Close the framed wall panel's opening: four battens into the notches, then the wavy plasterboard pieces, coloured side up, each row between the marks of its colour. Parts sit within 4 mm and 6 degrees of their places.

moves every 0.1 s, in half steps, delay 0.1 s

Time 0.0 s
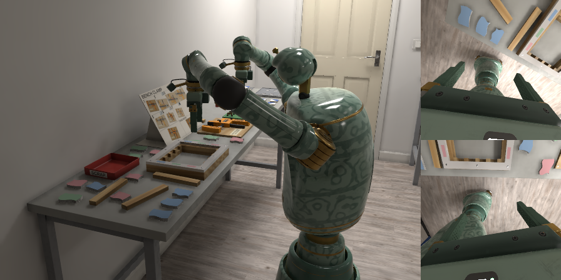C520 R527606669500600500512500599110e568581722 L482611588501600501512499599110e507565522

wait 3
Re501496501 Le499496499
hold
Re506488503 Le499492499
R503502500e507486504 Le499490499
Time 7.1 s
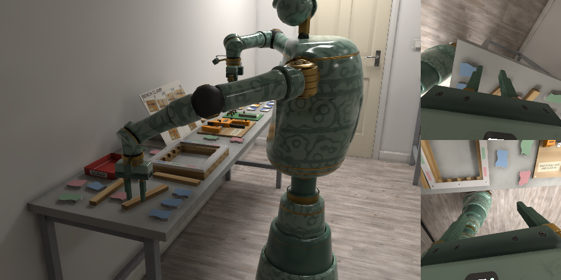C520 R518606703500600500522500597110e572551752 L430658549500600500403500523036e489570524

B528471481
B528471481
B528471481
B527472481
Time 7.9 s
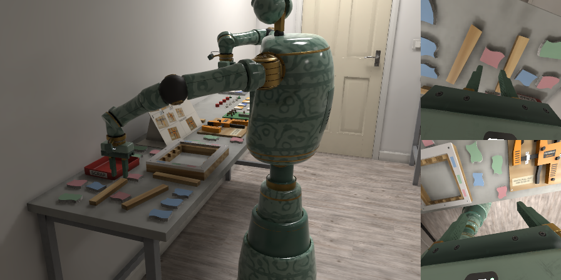C520 R512606737500600499533501595110e571551780 L408658594500600500406500534036e464570563

B517482489
B515485490
B512488492
B509491494
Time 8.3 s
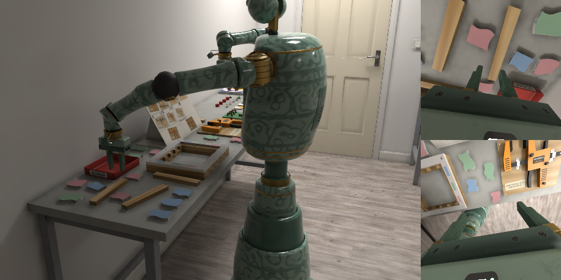C520 R511606748500600499535501594110e571551789 L403658607500600500407500536036e458570575

B506495496
hold
hold
hold
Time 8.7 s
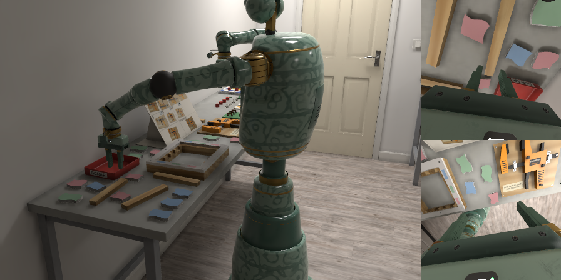C520 R511606749500600499536501593110e571551790 L402658610500600500407500537036e456570577

hold
hold
L499516499
L496536493
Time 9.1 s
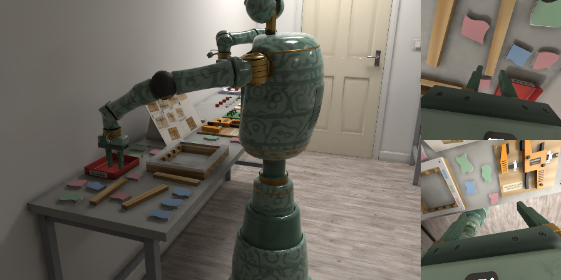C520 R511606749500600500536501593110e571551790 L401660610500600500407500537036e456571578

L494554492
L491564492
L493560496
L496550496
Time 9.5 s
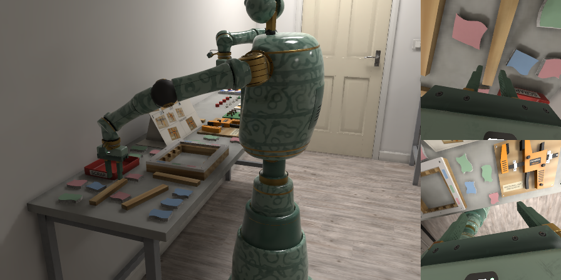C520 R511606749500600500536501593110e571551790 L400672608500600500407500537036e456581583

L498534496
L501524499
L500518500500500500500
L500512500
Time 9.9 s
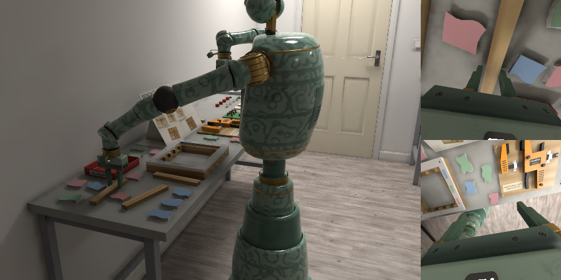C520 R511606749500600500536501593110e571551790 L399678608500600500407500537036e457586587

L500506500
hold
hold
hold
hold
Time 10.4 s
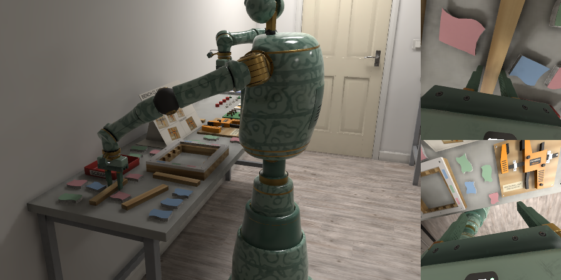C520 R511606749500600500536501593110e571551790 L399679608500600500407500537036e457586587

L501498499500500500463
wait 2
L500500500
L500496500
L501480501
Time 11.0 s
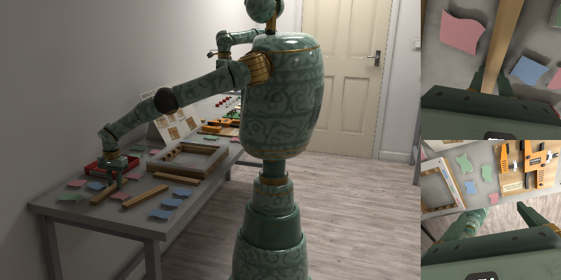C520 R511606749500600500536501593110e571551790 L399679608500600500407500537029e457586587

L501460501500502500500
L511436505500508500500
L527422515500516500500e497432451
L556424534500536500500e502428449
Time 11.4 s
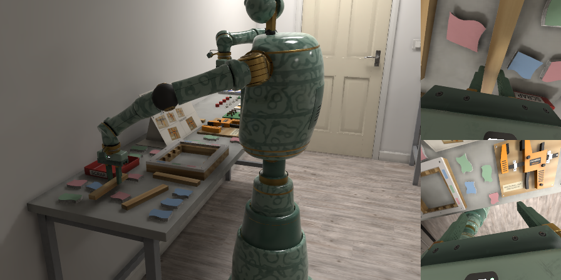C520 R511606749500600500536501593110e571551790 L401669609499600500409499541029e456576579

L583438552499554499500
L603464563499566499500
L612484568499574499500
L613496569499576499500
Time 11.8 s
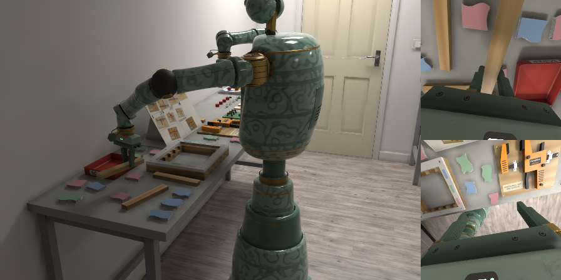C520 R511606749500600499536501593110e571551790 L419659620499600500432500574029e458567572

L614500572500578497500
L614500572501578499500
L614500572501578499500
L612502571500574500500
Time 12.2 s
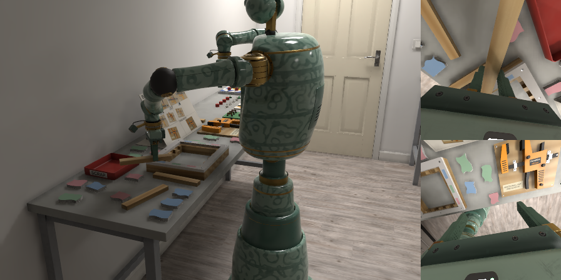C520 R511606749500600500536501593110e571551790 L443658635500600500483500599029e456568576

L611504569499568499500
L593504559499552499500e486504564
L573506545501536499500
L549510530501522499500
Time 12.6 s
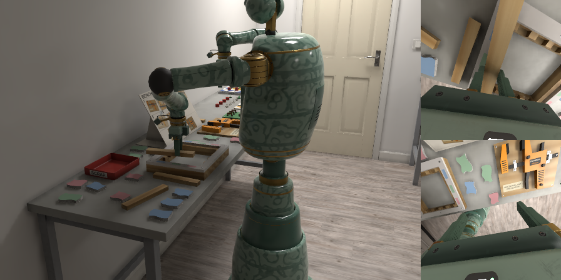C520 R511606749500600500536501593110e571551790 L464659649500600500527500596029e453569589

L532516519501512499500
L516518510500506500500
L506516503
L500512500
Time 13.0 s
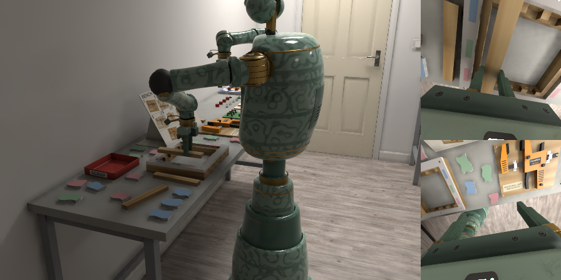C520 R511606749500600500536500593110e571551790 L470663653501600500536500593029e453572593

L500506500
hold
hold
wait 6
R500500494497502500500
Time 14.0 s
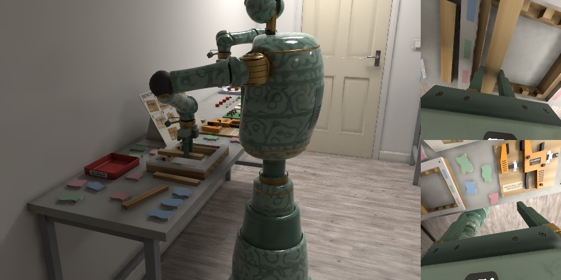C520 R511606749500600500536501593110e571551790 L470664653500600500536500593029e453573593

R497502486492504500500
R495504476487508502500
R494504466482512502500
R493504455475516501500
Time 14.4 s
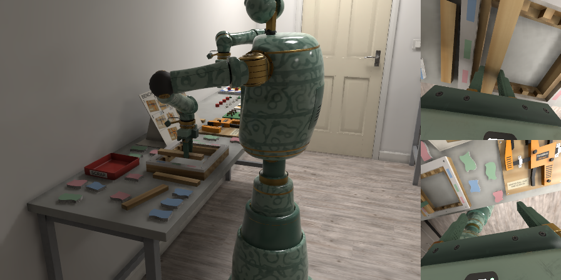C520 R510607745499600491541509591110e571552790 L470664653500600500536500593029e453573593

R490502446469520498500
R487500438463526498500
R484494430456532497500e499528504
R481484424450536494500e500534503 Le500502497
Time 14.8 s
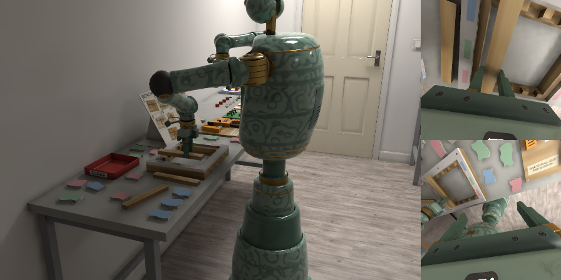C520 R507607732497594465557530576110e570556791 L470664653501600500536500593029e453573593

R477474420445542489500e499536501
R471464420439548483500e503536503
R464452424432554476500e504538501
R455438435426560471500e510540501
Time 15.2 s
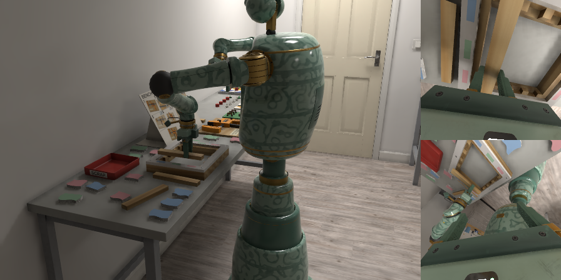C520 R501599715489571431582546534110e569564791 L470664653501600500536500593029e453574593

R446428452421564464500e513542498 L500498500
R440422470415566455500e514544497
R429420496411568448500e520544497
R420422526407570441500e524544495
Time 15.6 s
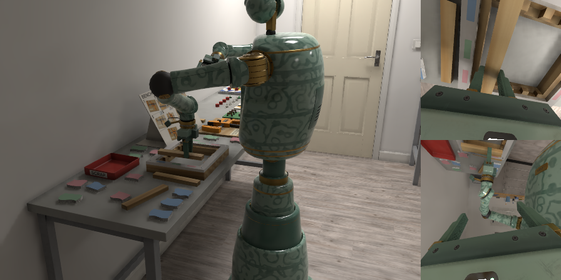C520 R488583709466529410594516470110e572573791 L470664653500600500536500593029e453573593

R412432557401570436500e525542494
R412450587396570432500e530540492
R415474615392568430500e532538492
R421500643389570431500e537536491
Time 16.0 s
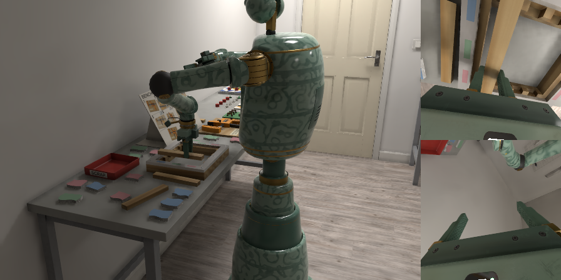C520 R472573722434496425566449445110e575579790 L470664653500600500536500593029e453573593

R436528666388570432500e538534489
R456550679390572436500e541526489
R480570686395574442500e544522489
R507580689401576447500e542518488
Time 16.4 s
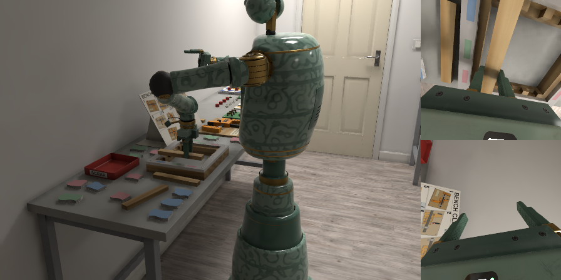C520 R460582763402497480503400502110e585585787 L470664653500600500536500593029e453573593

R534592676408574451500e541512489
R556598661414574454500e539506491
R575596638423570457500e537502491
R590592611428566459500e534498491
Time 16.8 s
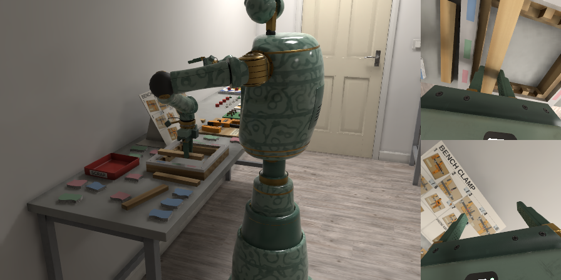C520 R471602797408532521488424564110e594586785 L470664653501600500536500593029e453573593

R600584587434562462500e532494492
R602574564441556463500e528492494
R600564543447550466500e527488495
R598554527451544467500e524488495
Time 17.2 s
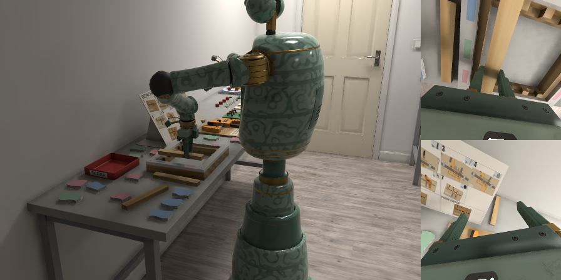C520 R491619811432566531506462592110e600585784 L470664653501600500536500593029e453573593

R591542515457538470500
R582530504461534474500
R572522497467530477500
R564516494471524478500e510480501
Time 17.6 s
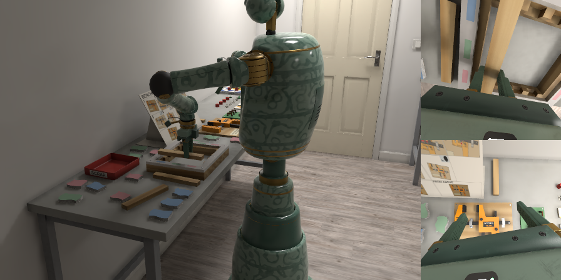C520 R509626812453585523525488596110e605583782 L470664653501600500536500593029e453573593

R552510492477518481500e509478503
R544504492481516485500e507484501
R534502494487512488500
R522500494490508490500
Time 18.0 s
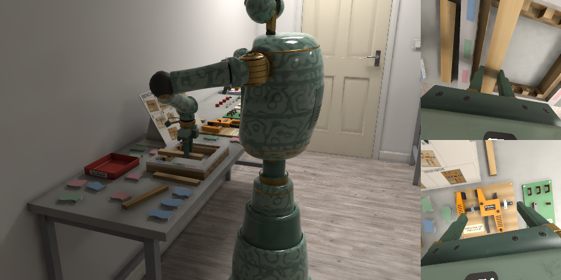C520 R518628811466593515535498594110e606580782 L470664653501600500536500593029e453573593

R513500495494504494500
R507500498497502497500
hold
hold
